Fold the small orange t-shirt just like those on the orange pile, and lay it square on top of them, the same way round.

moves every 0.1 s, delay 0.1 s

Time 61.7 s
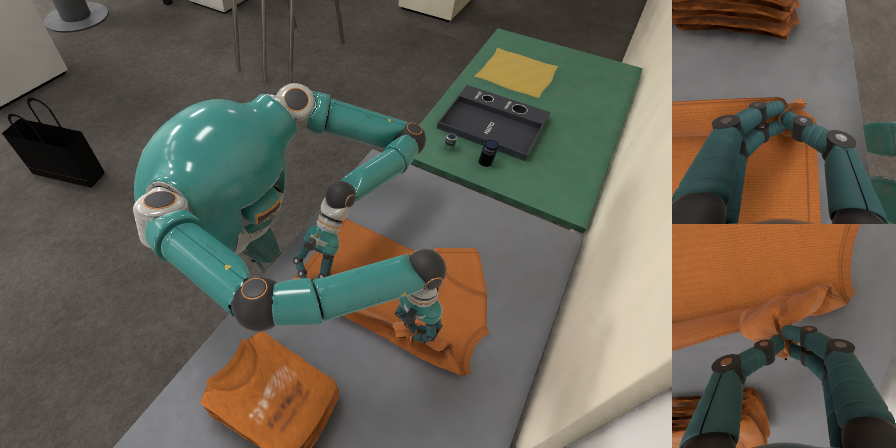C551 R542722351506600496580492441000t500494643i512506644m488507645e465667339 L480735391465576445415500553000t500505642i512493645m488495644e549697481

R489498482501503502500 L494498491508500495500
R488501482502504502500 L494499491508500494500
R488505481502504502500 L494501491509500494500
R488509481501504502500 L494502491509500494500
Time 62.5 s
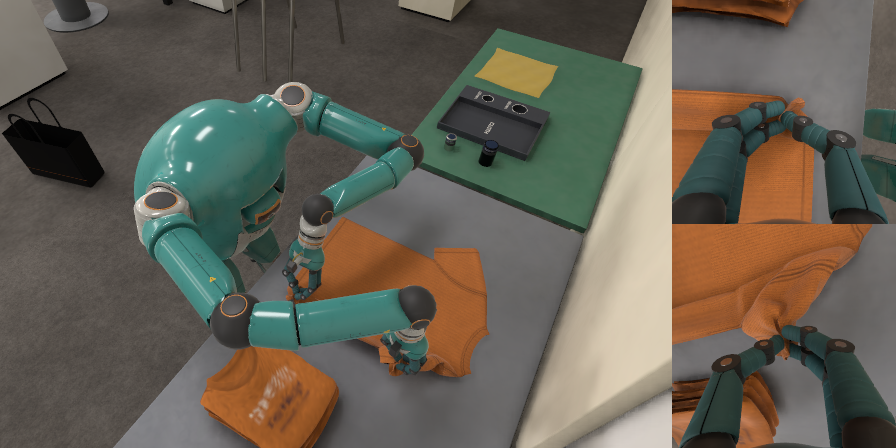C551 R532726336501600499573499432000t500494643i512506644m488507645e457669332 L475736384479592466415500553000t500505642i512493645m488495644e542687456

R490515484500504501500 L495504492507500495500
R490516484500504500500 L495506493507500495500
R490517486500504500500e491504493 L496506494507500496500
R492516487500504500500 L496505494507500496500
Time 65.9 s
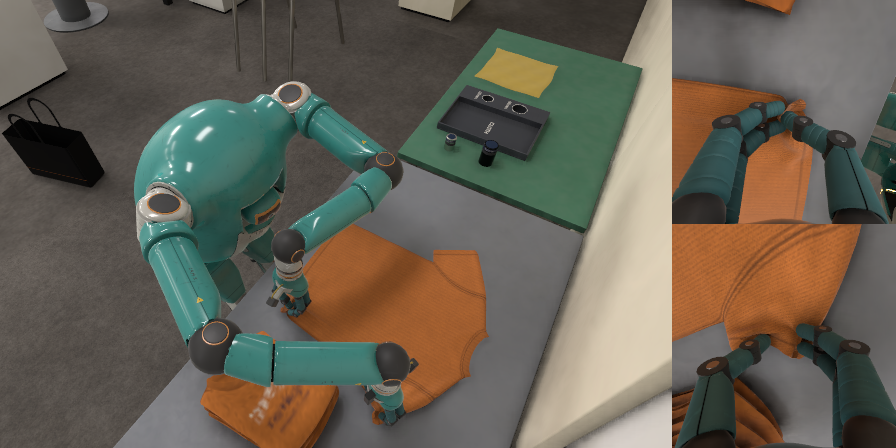C551 R522745320500600500561500421030t500476646i512522647m488523647e448678325 L471742378495600493415500553000t500505642i512493645m488496644e527682435

Rt500499500i500508500m500506499
R499501500
Rt500502500i500501500m500498500
Rt500506499i500494500m500492500
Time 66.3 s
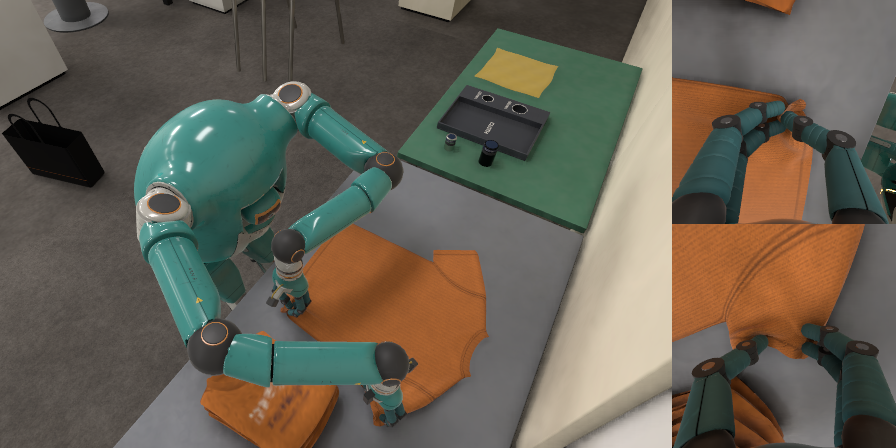C551 R522745320500600500561500421037t500474645i512528646m488528646e448678324 L471742378495600493415500553000t500505642i512493645m488496644e527682435

Rt500511497i500489498m500488498
Rt500513496i500488498m500487497
R500501500t500509497m500491498
Rt500501500i500499500m500499500
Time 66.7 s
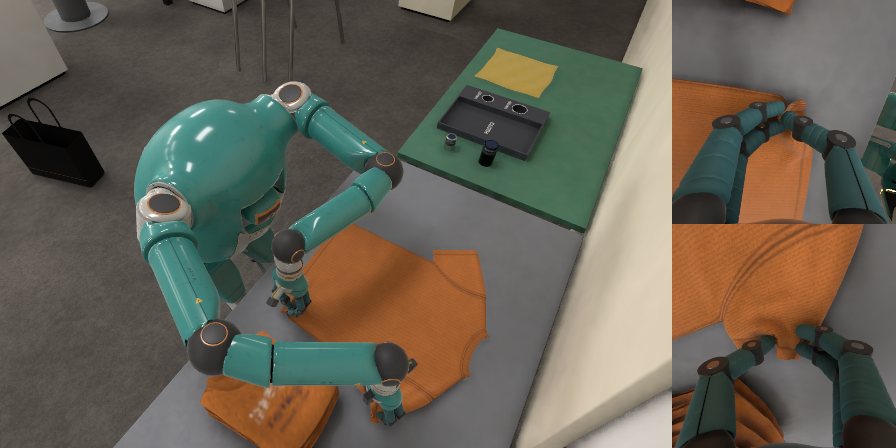C551 R521745320500600500561500421019t500483643i512519644m488518645e448678324 L471742378495600493415500553000t500505642i512493645m488496644e527682435

Rt500491503i500507502m500508502
Rt500485504i500511503m500512503
Ri500511502m500511502
R499500500i500510502m500508501
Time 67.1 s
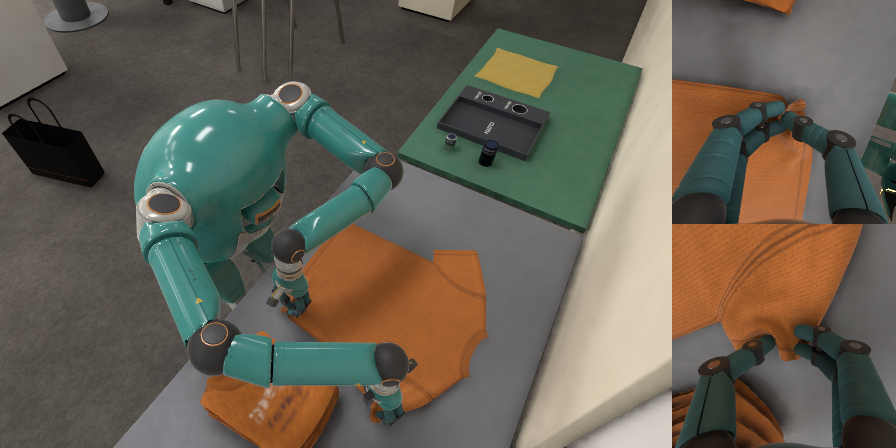C551 R521745320500600500561500421025t500479644i512520645m488521646e448678324 L471742378495600493415500553000t500505642i512493645m488496644e527682435

Ri500508501m500506500
Ri500507501
Rt500497500i500508501m500505500
Rt500497500
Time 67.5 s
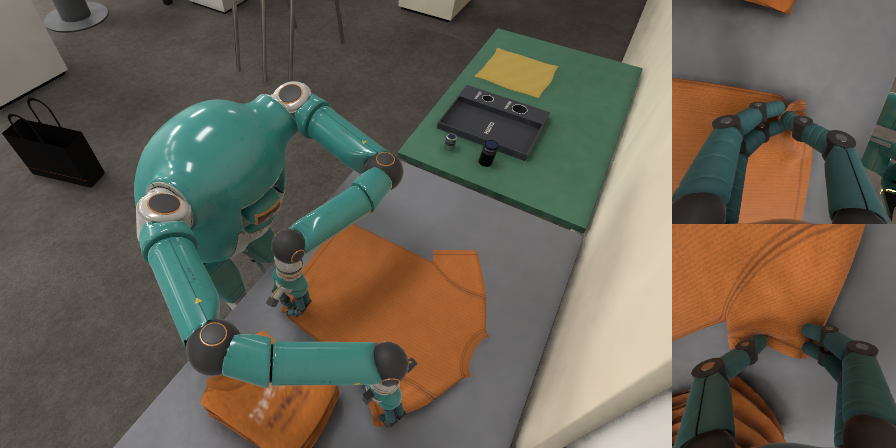C551 R521745320500600500561500421039t500472646i512528646m488529646e447678324 L471742378495600493415500553000t500505642i512493645m488496644e527682435

Rt500495500i500509501
Ri500509500
Rt500497500
Rt500498500
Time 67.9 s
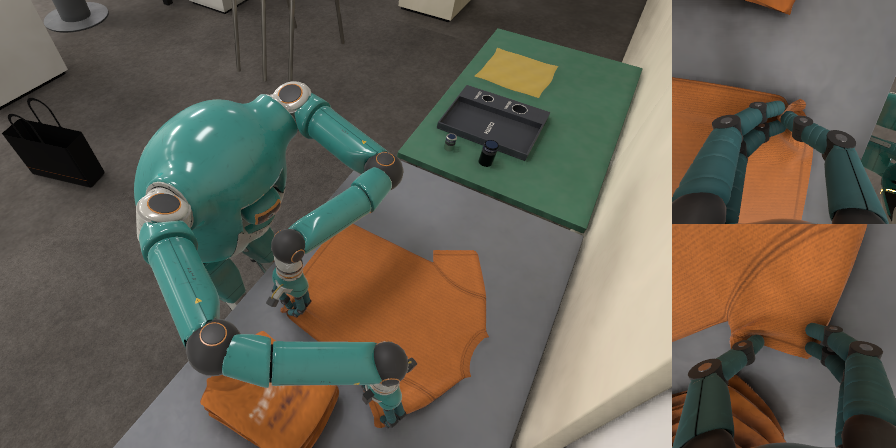C551 R521745320500600500561500421047t500468646i512533646m488532646e447678324 L471742378495600493415500553000t500505642i512493645m488496644e527682435

Rt500495500i500507501m500503500
R499501500t500495500
Rt500493500i500508501m500506501
Rt500496500m500504500
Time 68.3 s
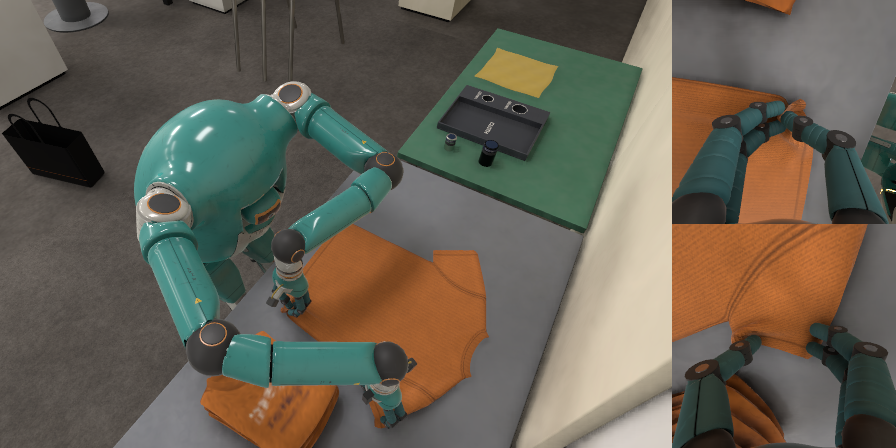C551 R521745320500600500561500421054t500465645i512537647m488534646e447677324 L471742378495600493415500553000t500505642i512493645m488496644e527682435

Rt500498500
hold
Rt500501500i500504500
Ri500503500m500499500
Rt500505500i500497500m500497500
R500500500t500507499i500494500m500494500
R500498500500499500500
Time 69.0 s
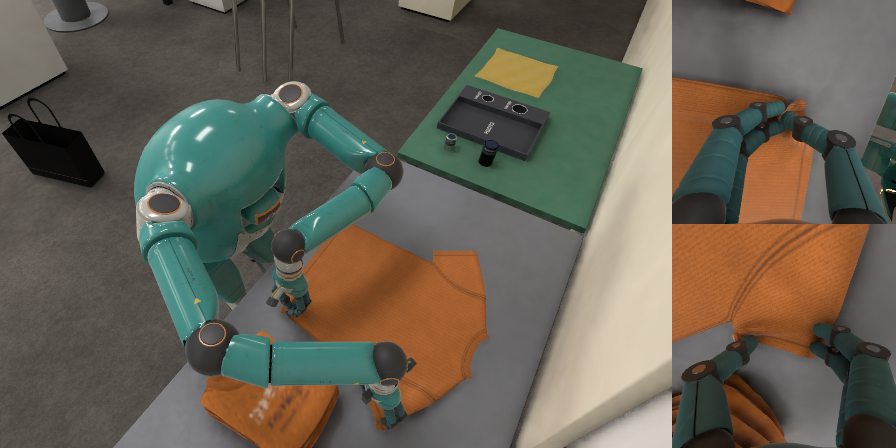C551 R521745320500600500561500421058t500463645i512539646m488537646e447677324 L471742378495600493415500553000t500505642i512493645m488496644e527682435

R500497500500497500500i500495500
R500495500500496500500t500502500m500497500
R500493500500496500500i500498500
R500493500500495500500
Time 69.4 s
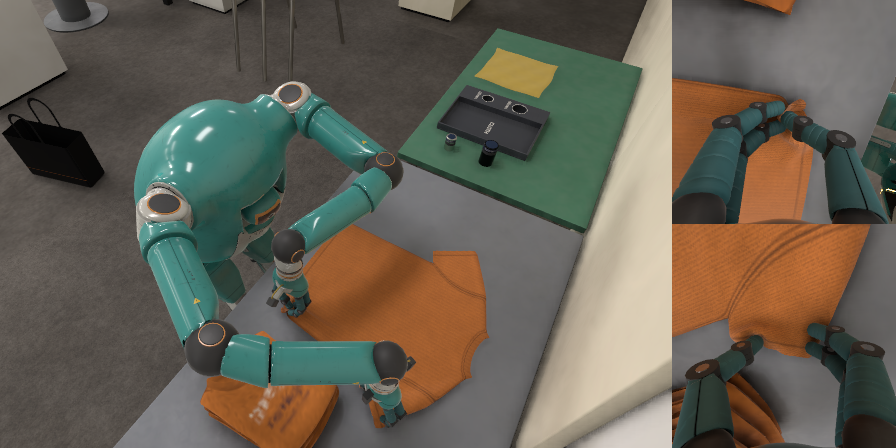C551 R521744320500600500564500423047t500469645i512533647m488532646e447677324 L471742378495600493415500553000t500505642i512493645m488496644e527682435

R500494500500494500500
R500496500500492500500t500495501i500502500m500504500
R500497500500490500500t500494501i500503500m500505500
R500498500500487500500i500504500m500505500
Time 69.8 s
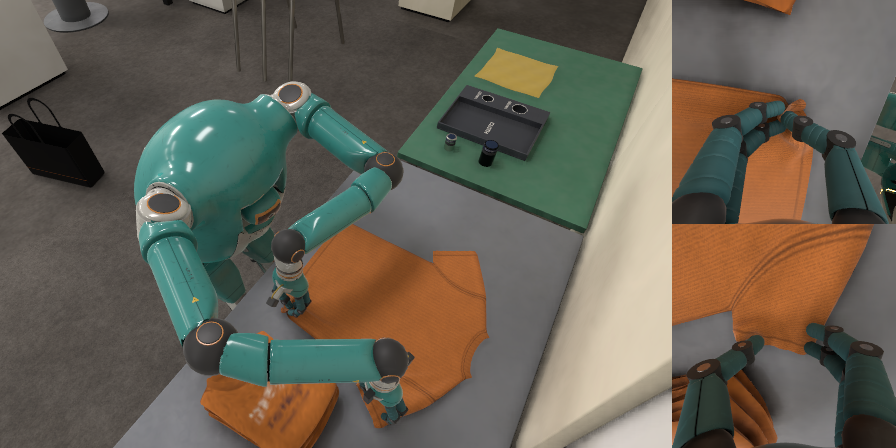C551 R521741320500600500570500429046t500469645i512532647m488531646e447676324 L471742378495600493415500553000t500505642i512493645m488496644e527682435

R500498500500486500500i500502500
R500498500500485500500
R500498500500484500500
R500498500500483500500
